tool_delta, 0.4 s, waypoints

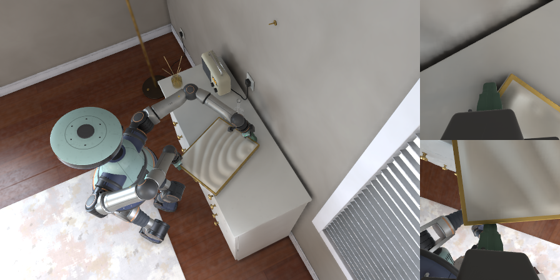R -286 1687 743, 5 100 6, 63 1 -77, 0. L 139 1686 908, 43 90 0, 0 0 -100, 0. Camera 1710, -6 88 47, 100 7 0

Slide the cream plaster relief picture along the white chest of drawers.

R498501491500500500501 L503499494500500500540
